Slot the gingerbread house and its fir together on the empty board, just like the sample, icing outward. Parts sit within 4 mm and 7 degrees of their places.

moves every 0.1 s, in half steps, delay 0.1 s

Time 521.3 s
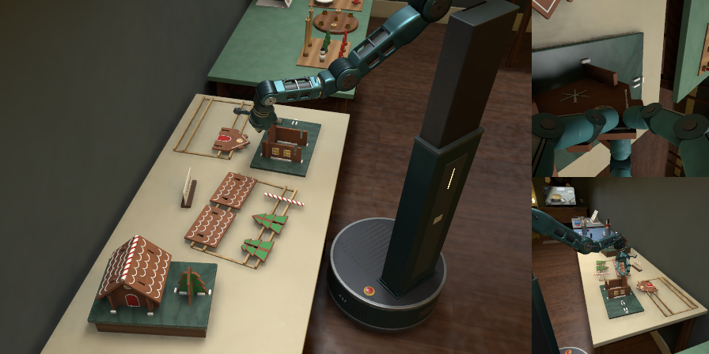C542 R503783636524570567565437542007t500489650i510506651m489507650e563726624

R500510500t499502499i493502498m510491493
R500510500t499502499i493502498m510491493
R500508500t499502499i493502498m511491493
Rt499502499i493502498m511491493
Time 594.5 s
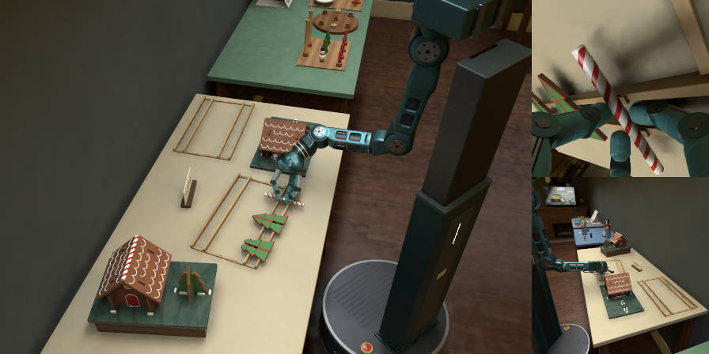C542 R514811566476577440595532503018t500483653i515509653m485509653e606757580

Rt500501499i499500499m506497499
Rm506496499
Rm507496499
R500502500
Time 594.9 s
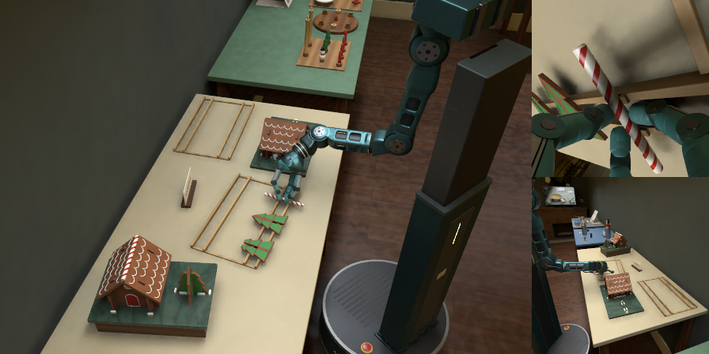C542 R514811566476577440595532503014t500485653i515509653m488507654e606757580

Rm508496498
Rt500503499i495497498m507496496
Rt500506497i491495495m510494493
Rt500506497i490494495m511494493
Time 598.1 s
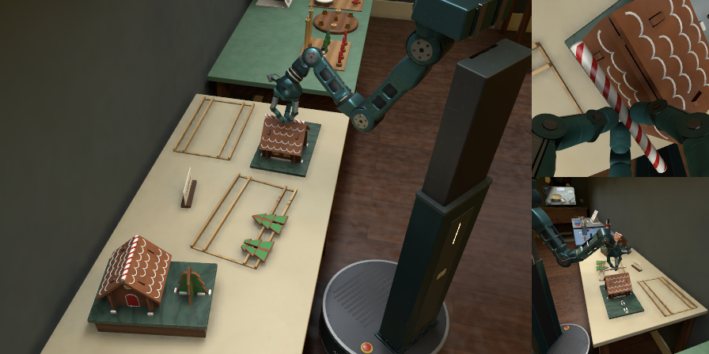C542 R516771627493600493597508522009t500489651i516509653m492504653e582749601

R502506516
Rt500501500
hold
hold
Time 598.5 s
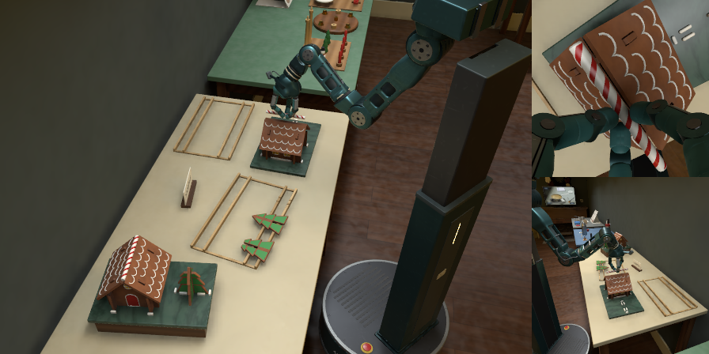C542 R517771632498600500597502524009t500489650i516509653m492504653e580748602

R500508500500500497500
R502516499
R500522497
R500524497500502497500
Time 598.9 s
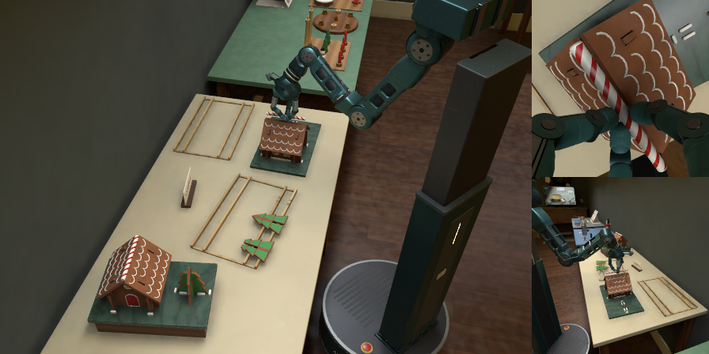C542 R517773632499600500597501524009t500489650i516509653m492504653e580748602

R502518499
R500512500
R500508500
R500506500
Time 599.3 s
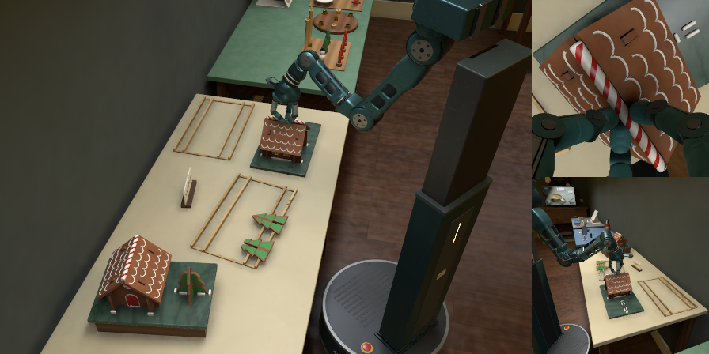C542 R517777632500600500597500523009t500489650i516509653m492504653e581749601

Ri491495496m507496496
Rt500502499i491495495
Ri490494495m508495495
R500504503
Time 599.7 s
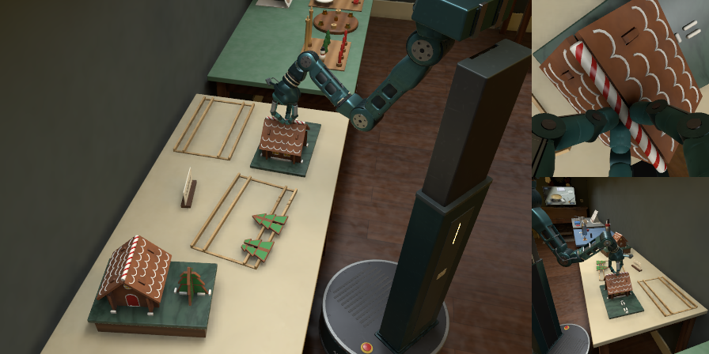C542 R517777632500600500597500523008t500489650i516509653m493504652e581749600

hold
R501502502t500499500i493496496m503498497
Rt500493501i499499498m495503499
Rt500489502i503502499m489506500
R500500500t500490502m489506501
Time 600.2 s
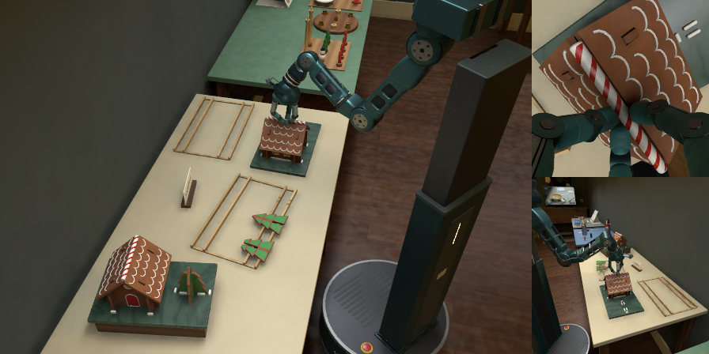C542 R517777632500600500597500523009t500489650i516509653m492505652e582749600

Ri503502500m491505501
Rm496502501
Rm499500500
hold
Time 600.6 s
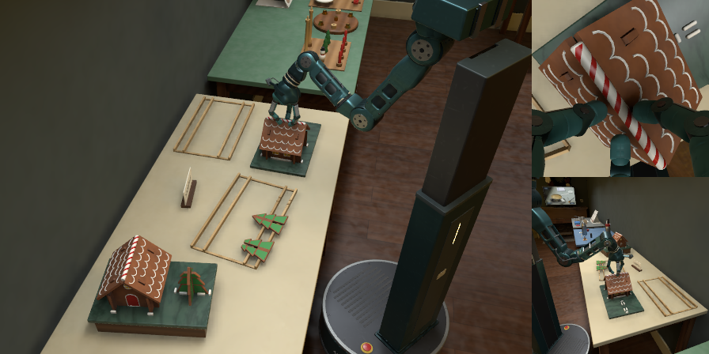C542 R517778632500600500597500523028t500478652i519511652m480511652e582749600

R500496500
R500492500
R500478500
R500460500
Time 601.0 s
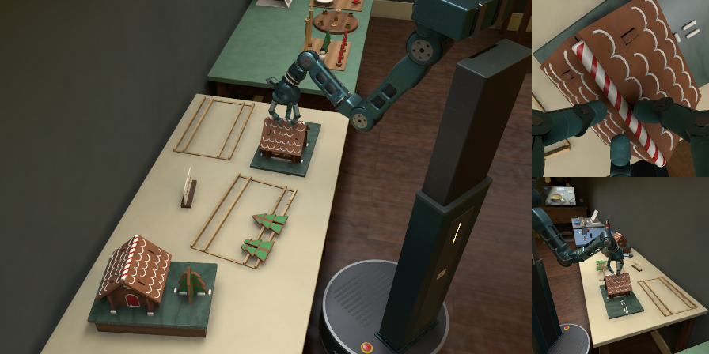C542 R517776632500600500597500523028t500478652i519511652m480511652e581749601

R498452501
R500458500
R500470500
hold
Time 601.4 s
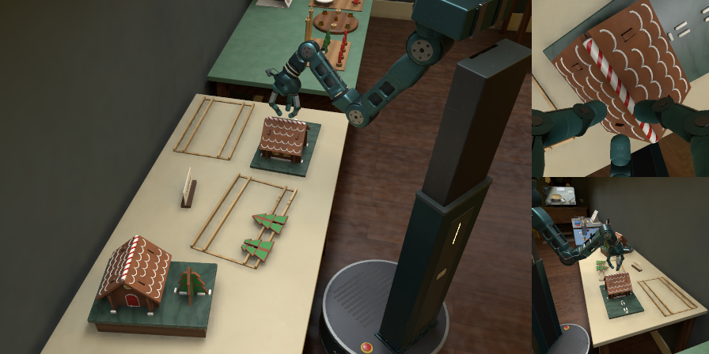C542 R517767632500600500597500523028t500478652i519511652m480511652e578747603

hold
hold
B501500502
B505500510
B512500521
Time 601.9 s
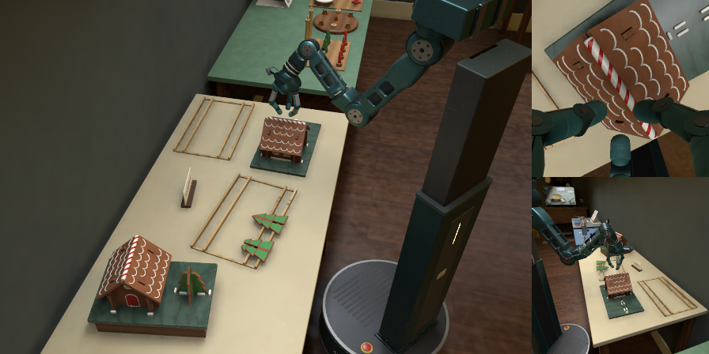C542 R517766632500600500597500523028t500478652i519511652m480511652e578746603

B518501536
B523501550
R494502502 B528502561
B533503570
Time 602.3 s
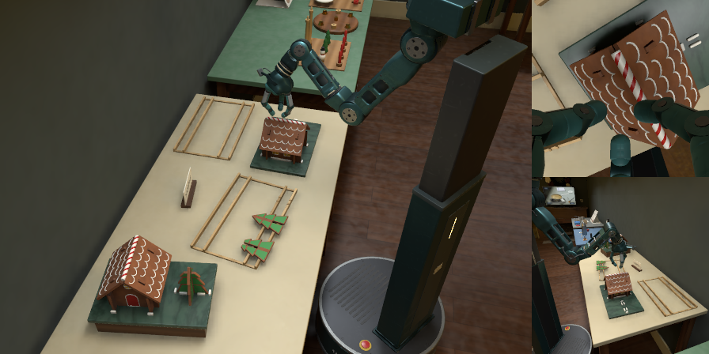C542 R508766629500600500596500530028t500478652i519511652m480511652e571746605

R498500497500498500500 B537504578
B541504583
B543505585
R497502500 B545505588
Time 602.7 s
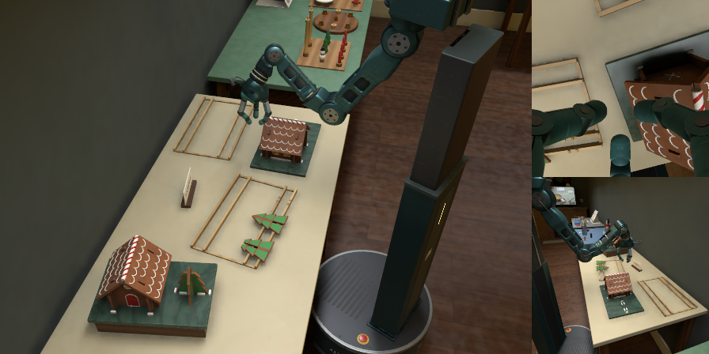C542 R490766618500600500589500546028t500478652i519511652m480511652e553746605

B545506587
B545506585
B544506580
B543505575
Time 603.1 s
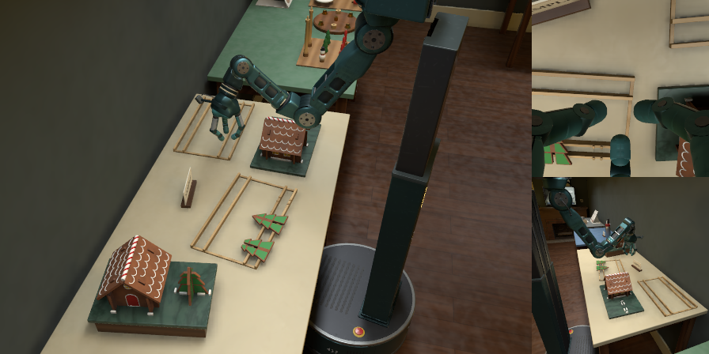C542 R464767594500600500572500569028t500478652i519511652m480511652e531746600

B540505569
B536504563
B532504554
R503498500 B527503545
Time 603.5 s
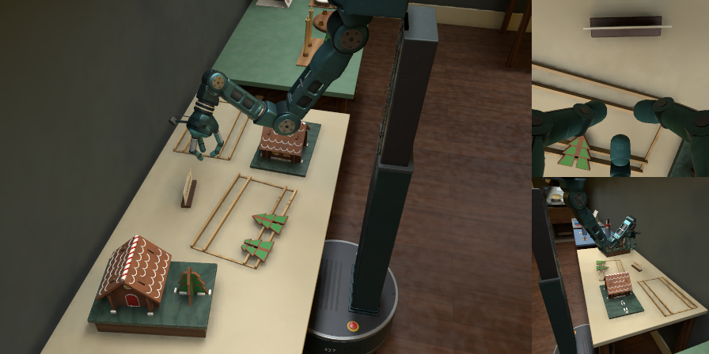C542 R449767570500600500555500583028t500478652i519511652m480511652e513746591

B522503535
B516503526
R502498503 B511502517
hold
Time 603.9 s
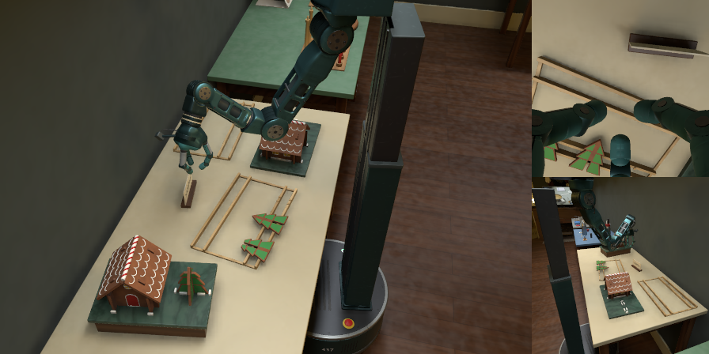C542 R442767556500600500545500589028t500478652i519511652m480511652e504746584

R502498503
hold
R503498500500502500500
hold
